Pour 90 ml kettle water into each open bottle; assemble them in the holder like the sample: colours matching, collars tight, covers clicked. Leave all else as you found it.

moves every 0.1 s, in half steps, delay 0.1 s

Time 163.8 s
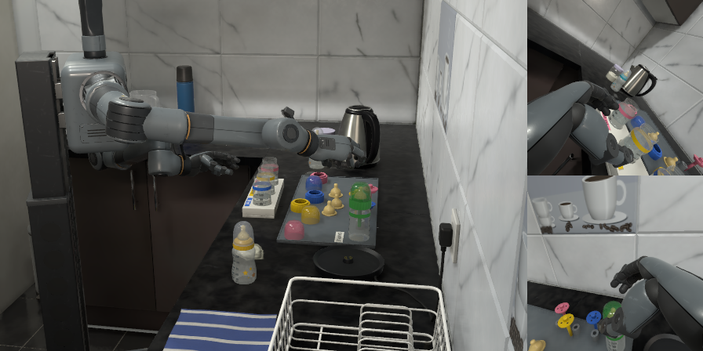C518 R552626650526576559596479484056t517511624i527583625m506584624r487540567e432589598 L474653732595526483483500401068t516496624i527412625m506411625r487460567e365657779

R549528592465488507500
R547530593466490509500
R544530592467490511500
R543530591467490511500
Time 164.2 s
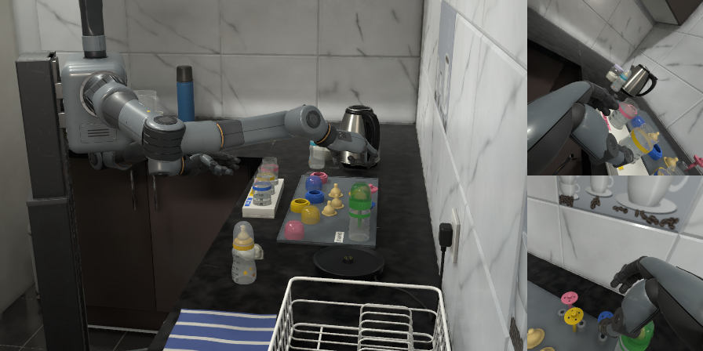C518 R563634672514592537599485499056t517511624i527583625m506584624r487540567e451598613 L474653732595526484483500401068t516496624i527412625m506411625r487460567e365657779

R543530591464492510500
R543532591464492510500
R543534591466492509500
R538530578470494509500
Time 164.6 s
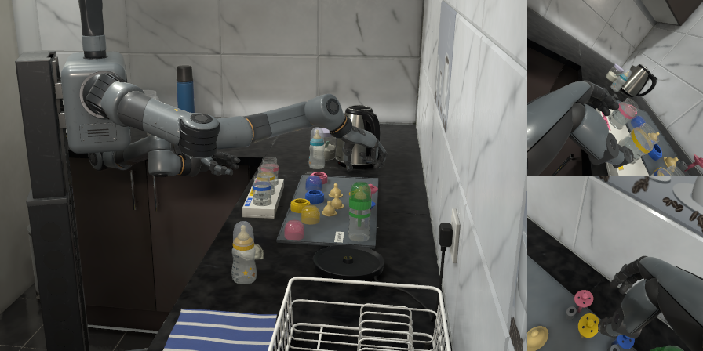C518 R571641688505599516599494508056t517511624i527583625m506584624r487540567e467599637 L474653732595526484483500401068t516496624i527412625m506411625r487460567e365657779

R521524546481496504500
R510520520491498501500
R505520509496500500500
R507520512496498500500
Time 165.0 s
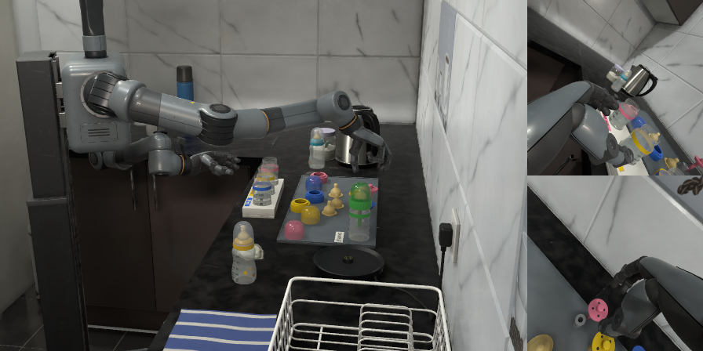C518 R575646698501600503599499511056t517511624i527583625m506584624r487540567e471599649 L474653732595526483483500401068t516496624i527412625m506411625r487460567e365657779

R509520515494498501500
R507516515
R502508508
hold
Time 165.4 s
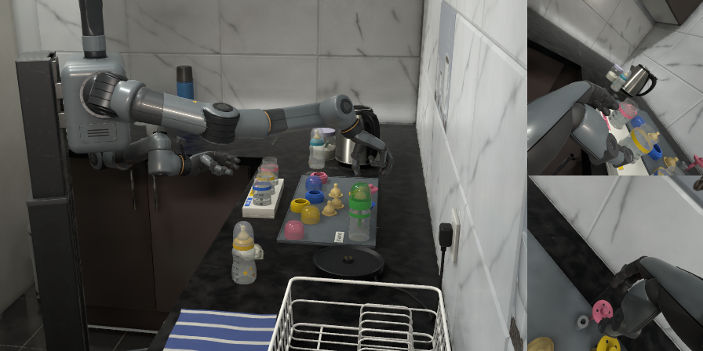C518 R576650700500600500599500512056t517511624i527583625m506584624r487540567e472599654 L474653732595526483483500401068t516496624i527412625m506411625r487460567e365657779

hold
hold
hold
hold
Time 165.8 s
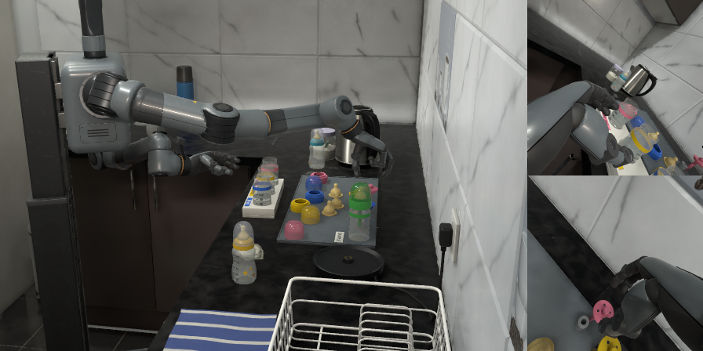C518 R576650700500600500599500512056t517511624i527583625m506584624r487540567e472599654 L474653732595526483483500401068t516496624i527412625m506411625r487460567e365657779

R501500502
hold
hold
hold
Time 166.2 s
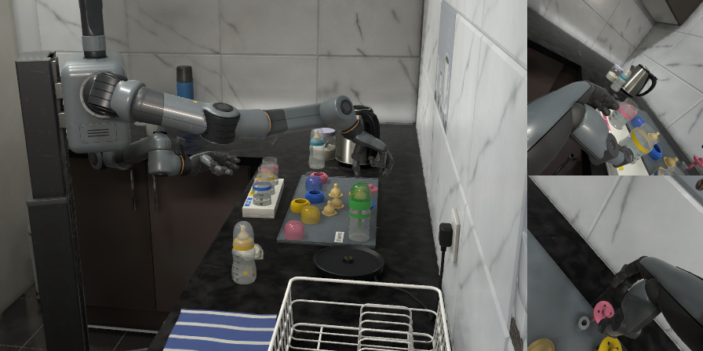C518 R576650700500600500599500512056t517511624i527583625m506584624r487540567e472599654 L474653732595526483483500401068t516496624i527412625m506411625r487460567e365657779

R502518492
R502536485
R502542487498500501500e497510502
R501534497e499506505
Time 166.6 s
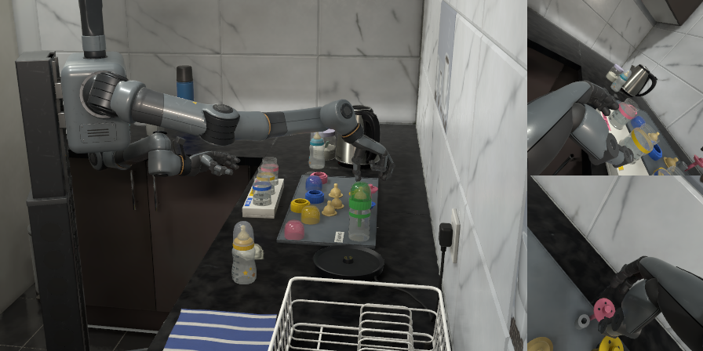C518 R576655698500600500599500512056t517511624i527583625m506584624r487540567e472601655 L474653732595526483483500401068t516496624i527412625m506411625r487460567e365657779

R500524500
R498516501
R500508500
hold
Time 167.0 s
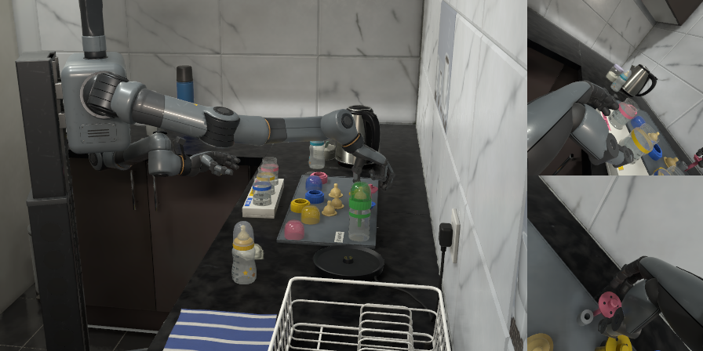C518 R576660698500600499599500512056t517511624i527583625m506584624r487540567e471602656 L474653732595526483483500401068t516496624i527412625m506411625r487460567e365657779

R500500500
hold
Rt500503500i500497500m500497500
Rt500505500i500495500m500495500
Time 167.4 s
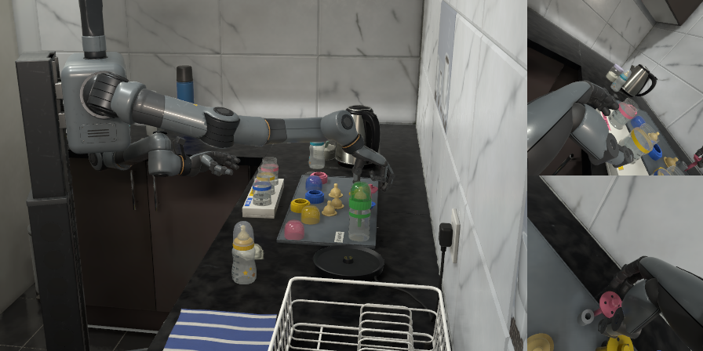C518 R577660698500600499599500512055t517511624i527583625m506583624r487540567e471602656 L474653732595526483483500401068t516496624i527412625m506411625r487460567e365657779

Rt500505500
Rt500504500i500495500m500495500
Rt500504500i500495500m500495500
Ri500495500m500495500
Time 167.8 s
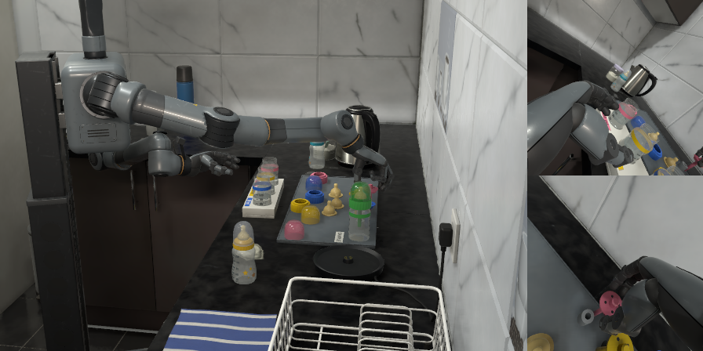C518 R577660698500600499599500512045t517516624i526577625m506577624r487540567e471602656 L474653732595526483483500401068t516496624i527412625m506411625r487460567e365657779

Rt500504500i500495500m500495500
Rt500499500i500499500m500495500
Rt500501500i500499500m500501500
Rt500506499i500498500m500500499r500500499
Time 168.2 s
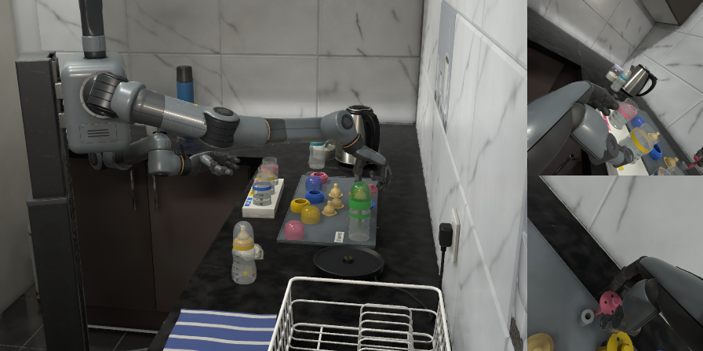C518 R577660698500600499599500512041t517516624i526574625m506573625r487540567e471602656 L474653732595526483483500401068t516496624i527412625m506411625r487460567e365657779

Rt500511498i500496499m500498499r500500497
Rt501512498i500494499m500495499
Rt501510498r500500497
Ri499493499m500494499r500500497
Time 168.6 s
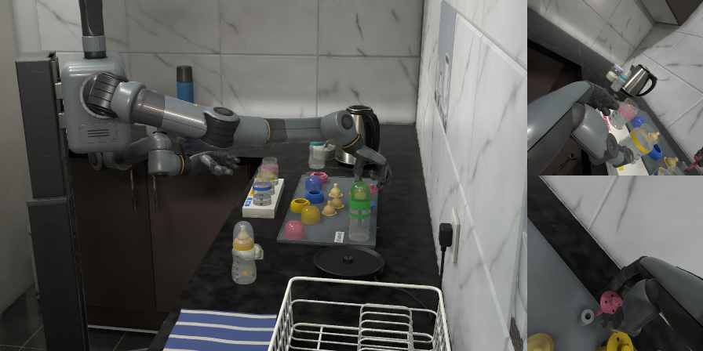C518 R577660698500600499599500512038t517519623i526574625m506573624r487540564e471602656 L474653732595526483483500401068t516496624i527412625m506411625r487460567e365657779

Rr500500497
Rr500500497
hold
Rt501510499r500501497
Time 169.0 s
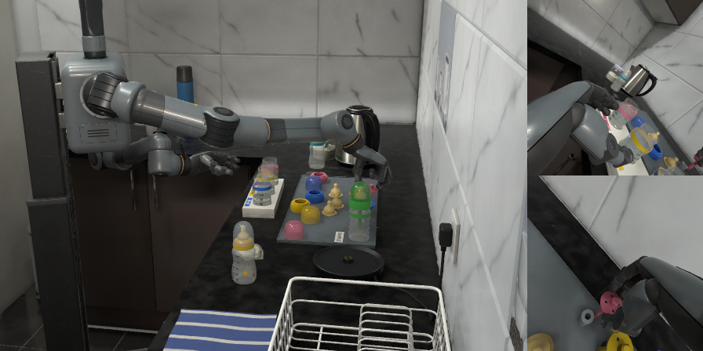C518 R577660698500600499599500512037t517519623i526573625m506572624r487541560e471602656 L474653732595526483483500401068t516496624i527412625m506411625r487460567e365657779

hold
hold
Rm500496499r500501498
hold
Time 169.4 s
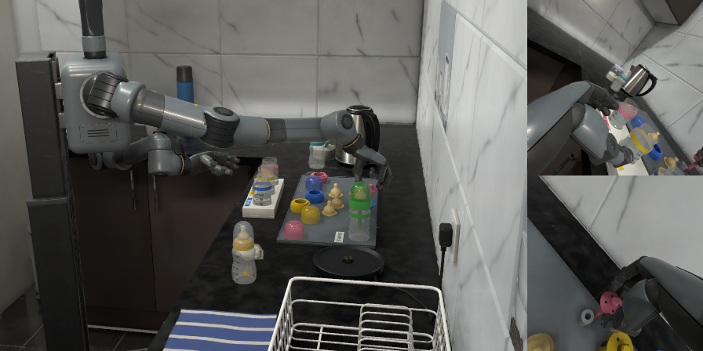C518 R577660698500600499599500512037t517519623i526573625m506572624r487542558e471602656 L474653732595526483483500401068t516496624i527412625m506411625r487460567e365657779

hold
R499492498
R499480498
R500464500t502511499i499493499m500495499r500501500
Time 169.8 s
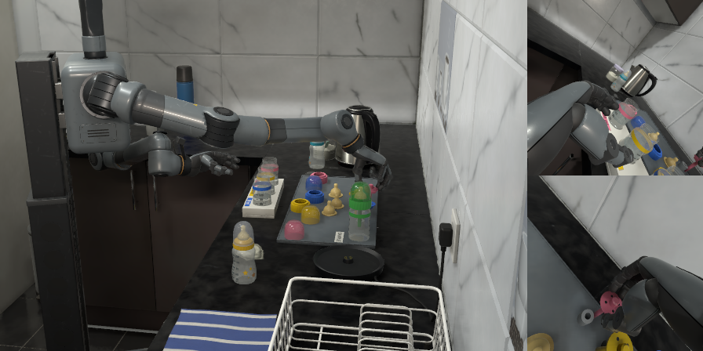C518 R576659698500600499599500512030t517524623i526570624m506571624r486542556e471602655 L474653732595526483483500401068t516496624i527412625m506411625r487460567e365657779

R497454502t500507499i500496500m500496500
R483454510i500497500m500496500
R469460521t499496501i500501501m500500501r500497511
R474476516t499499502i500497501m500497501
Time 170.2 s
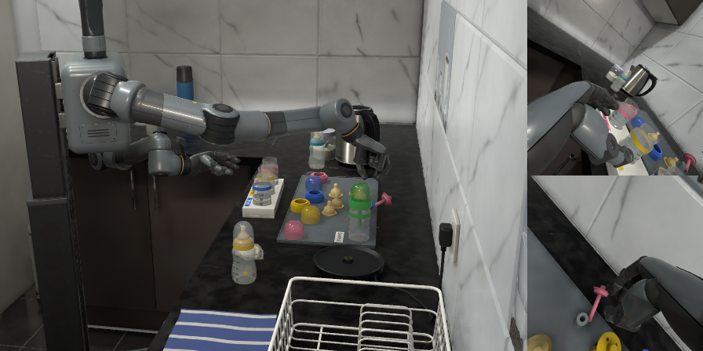C518 R574649700500600500599500512017t518532622i525565624m506565624r486543557e471599650 L474653732595526483483500401068t516496624i527412625m506411625r487460567e365657779

R490492506m500497501
Rt500503500i499495500m500496500r500500502
Rt500505500i499494500m500495500
Rt500505500i499494500m500495500
